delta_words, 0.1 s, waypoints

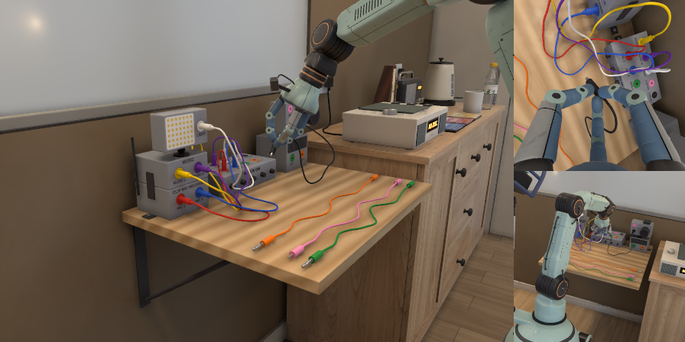R 48 205 978, -47 88 4, -6 -8 100, 7, tips 0 -18 147, 9 1 143, -8 1 143. Base. Camera 348, 0 28 96, 100 0 0

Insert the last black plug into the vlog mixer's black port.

R left 16 up 10 away 66 tipaway 17 ccw 9 tipright 1 close 7t500500500i490498495m510498495 B500500500
